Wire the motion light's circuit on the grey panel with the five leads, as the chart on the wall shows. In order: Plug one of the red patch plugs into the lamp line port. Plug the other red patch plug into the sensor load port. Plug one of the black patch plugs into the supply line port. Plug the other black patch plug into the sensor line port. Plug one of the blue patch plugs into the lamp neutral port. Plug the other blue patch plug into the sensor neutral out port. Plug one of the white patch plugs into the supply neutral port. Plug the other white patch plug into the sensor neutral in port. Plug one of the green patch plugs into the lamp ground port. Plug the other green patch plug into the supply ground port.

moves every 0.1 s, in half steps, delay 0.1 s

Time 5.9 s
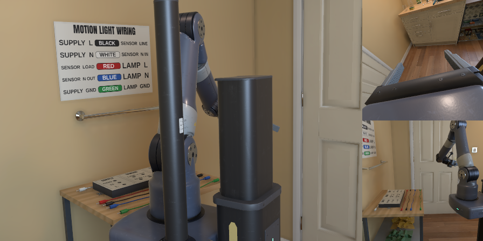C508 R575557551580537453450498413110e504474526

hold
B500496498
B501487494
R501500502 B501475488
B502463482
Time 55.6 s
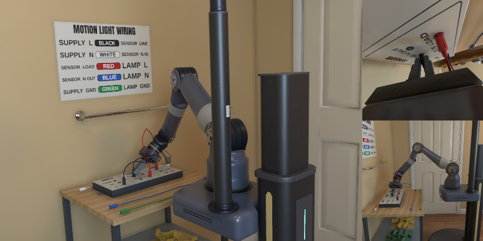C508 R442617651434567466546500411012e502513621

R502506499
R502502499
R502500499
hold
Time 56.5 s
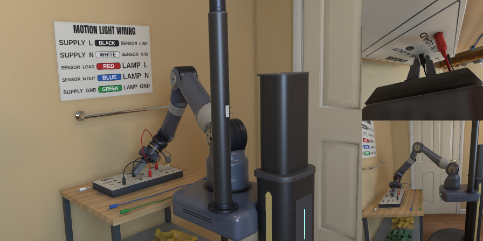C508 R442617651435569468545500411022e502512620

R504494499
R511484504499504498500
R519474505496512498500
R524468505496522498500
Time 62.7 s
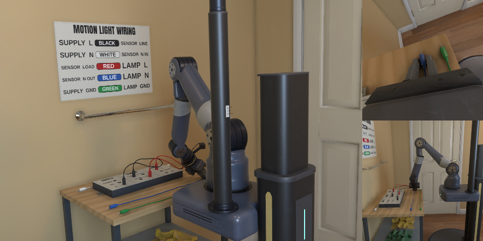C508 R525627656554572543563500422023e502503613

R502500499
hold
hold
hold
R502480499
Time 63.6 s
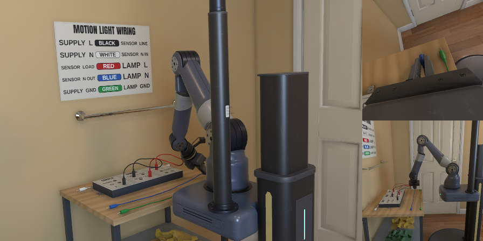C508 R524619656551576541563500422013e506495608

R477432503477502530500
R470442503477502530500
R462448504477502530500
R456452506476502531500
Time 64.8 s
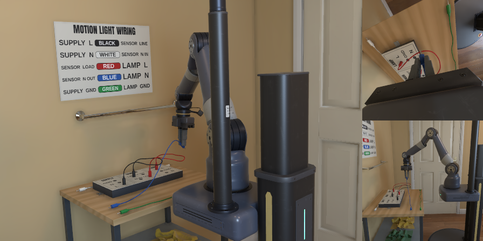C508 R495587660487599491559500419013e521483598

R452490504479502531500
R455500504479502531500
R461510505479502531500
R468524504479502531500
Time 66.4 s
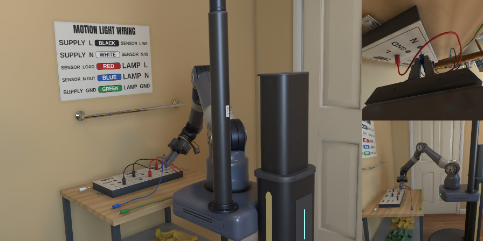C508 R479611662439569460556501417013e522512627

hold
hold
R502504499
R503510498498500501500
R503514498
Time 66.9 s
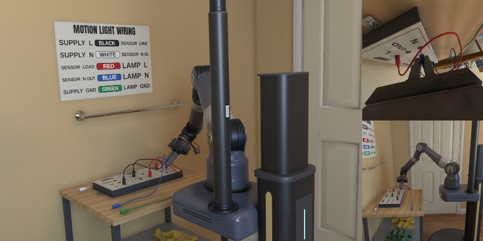C508 R479613662439568459556500417013e523513627

R502514499
R499516498
R500520497
R502522499
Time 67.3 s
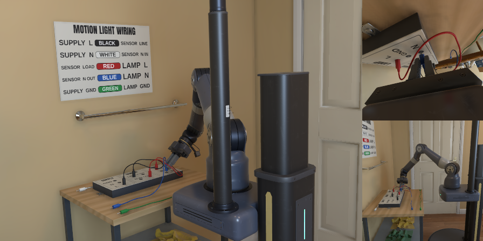C508 R479615662439568459556500417013e523514628

R502522499
R500524497
R500520497
R500520497
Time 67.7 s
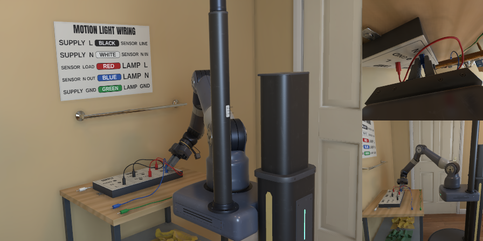C508 R479617662438567459556501417013e523517629

hold
R500514497
R500506497
R500502497
R502500499
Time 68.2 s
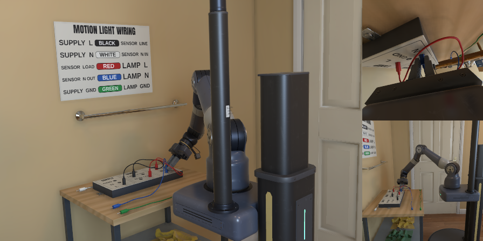C508 R479617662438567459556501417013e523516629

R502500499502500499500
hold
hold
R502498499502500499512
hold
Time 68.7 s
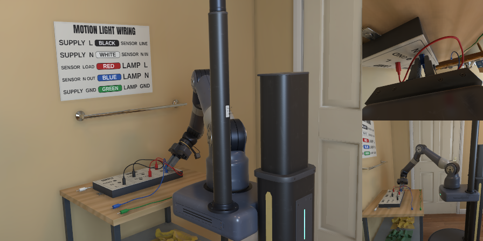C508 R479617662439568459556501417013e523516629

hold
hold
R507492502
R517478509
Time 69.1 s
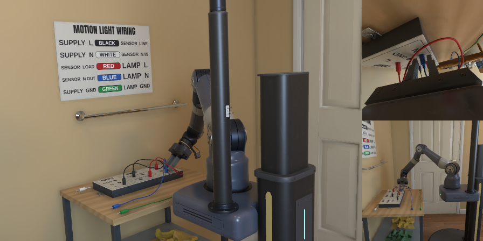C508 R479617662439568460556501417025e523515629

R529460518
R538442524
R539426521
R533412510497500500500
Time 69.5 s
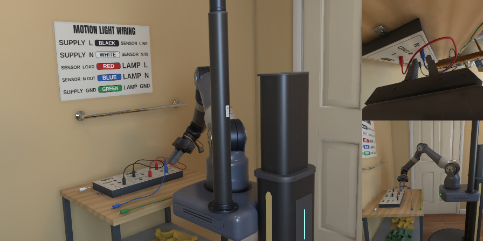C508 R485609666439568460556501417025e526512627

R519416495494506495508
R502440483486516488500
R489458473479524483500
R482466466477526483500
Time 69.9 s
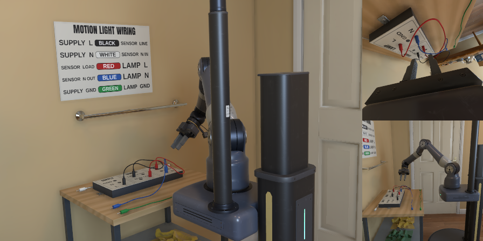C508 R489592666440569460550494414033e529503621

R478472461478524481500
R476478458478524481500
R474484457479526483500
R473486455479526483500
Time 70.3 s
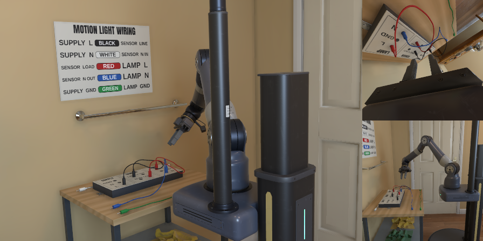C508 R484586657442570460528471409033e526493612

R471490452479524483500
R469494453479526483500
R468496451479526483500
R468498449479524483500
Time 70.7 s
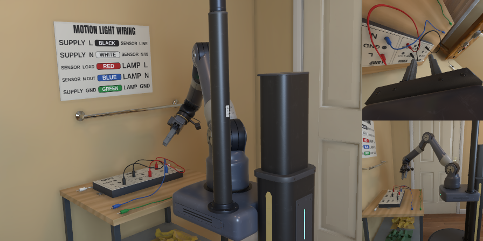C508 R478584648443572460507456410033e523489607

R468500449479524483500
R468502449479526483500
R467506447479526483500
R468508449479526483500
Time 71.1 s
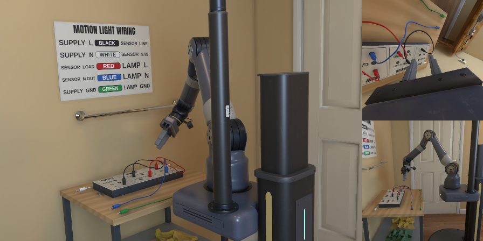C508 R470585637444573460484443419033e520485601

R468508449479526483500
R467510447479526483500
R468512449479526483500
R468512449479526483500
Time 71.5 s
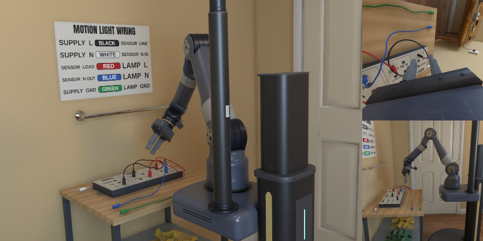C508 R463587626446574459461435435033e516483596

R470512450479526483500
R470514450479526483500
R469514453479526483500
R469516453479526483500
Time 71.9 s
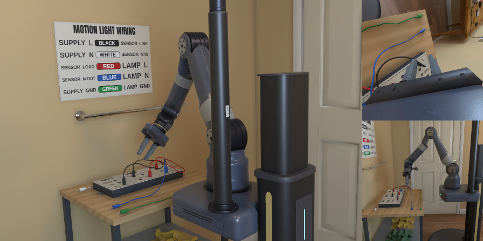C508 R455590615447574458441433455033e512482592

R472516453479526483500
R473516455481526485500
R474516457481526485500
R474516459479526483500
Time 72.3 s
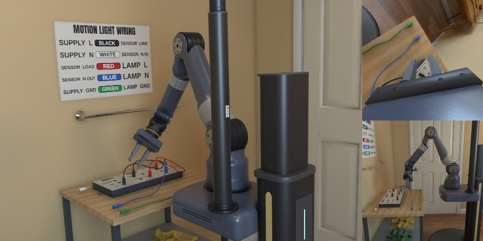C508 R449594605448574458426436479033e507482589

R475516461479526483500
R476516463479526483500
R481518465479526483500
R481518465481526482500
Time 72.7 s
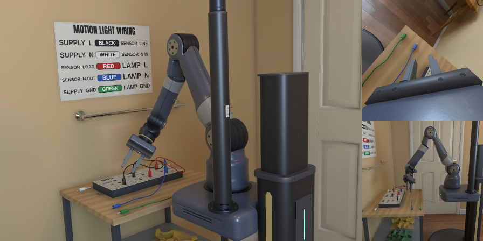C508 R442598595450574456415447508033e500483587

R480518467481526482500
R483518471481526485500
R484522472479526483500
R485522474479526483500
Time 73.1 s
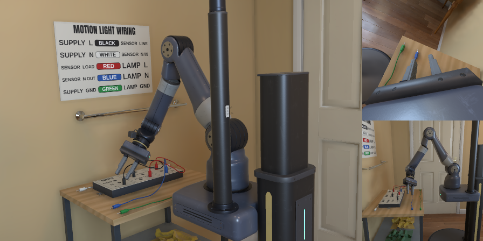C508 R438602589450574455413460529033e496485586

R486522478479526483500
R489524478479524483500
R489526483481524482500
R492528486481526482500
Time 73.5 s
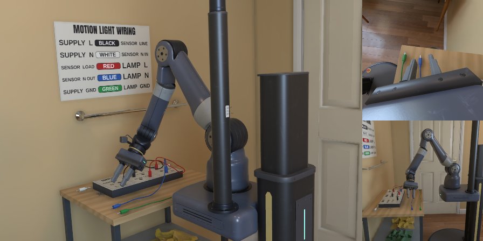C508 R435607584451573453417478551033e491489587

R494526489482524483500
R498526491485520487500
R498528494488514491500
R500532497494508495500
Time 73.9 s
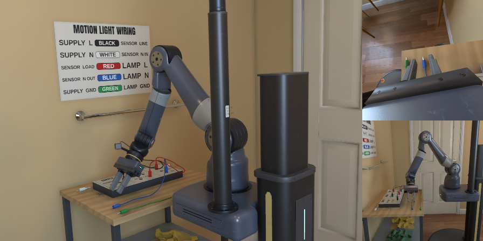C508 R433614581452573451426496567033e486493589

R502530499
R502522499
R502512499
hold
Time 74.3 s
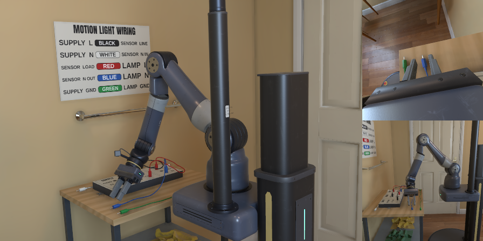C508 R433620581452573451428500570033e482498592

hold
hold
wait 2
R504510502
R507522502500498500489
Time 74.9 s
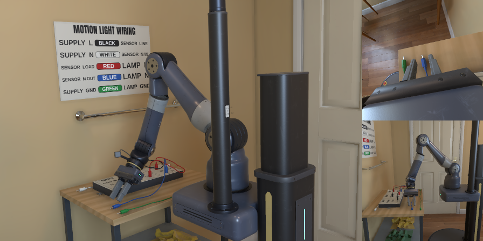C508 R433621581452573451428500570033e482498592

R506526501
R504524499
R503518500
R503510500
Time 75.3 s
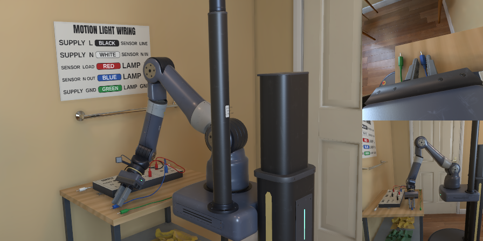C508 R434627581453573450428500569022e479502595

R503504500
R502502499500500500478
hold
hold
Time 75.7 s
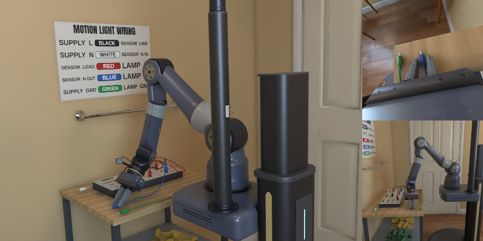C508 R433627581452572450428500569014e479504595

hold
R503502498
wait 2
R503484498502500496500
R503464500505500494500
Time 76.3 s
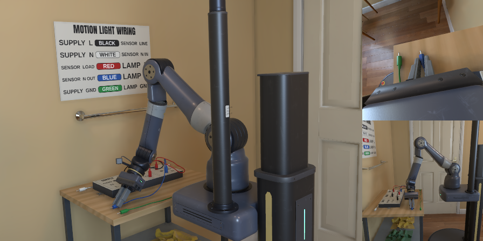C508 R433627581452572450428500569013e479504595

R500448507510500487500
R498442514517502479500
R495438526521502474500
R493438543522502473500
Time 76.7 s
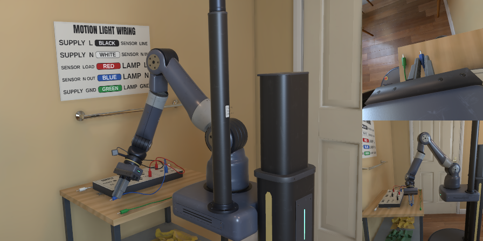C508 R433618583460581457428502570013e484493587

R490444563524504472500
R489450574524504472500
R490454583522502473500
R494458590524502472500
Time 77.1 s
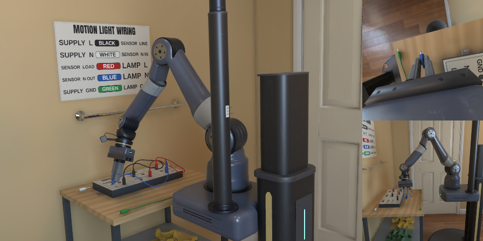C508 R431605595477593473431504572013e489486580

R498462597525504473500
R502464599525504473500
R510468598524504472500
R515470599524502472500
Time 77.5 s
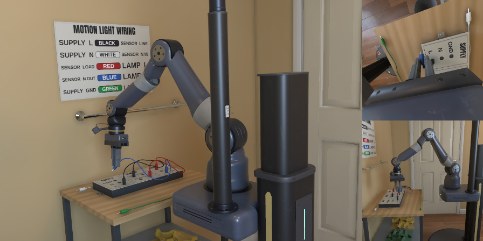C508 R430596616497599490433505574013e487488582

R523472596525502473500
R527478588525504473500
R531482584527504472500
R537490578525502473500
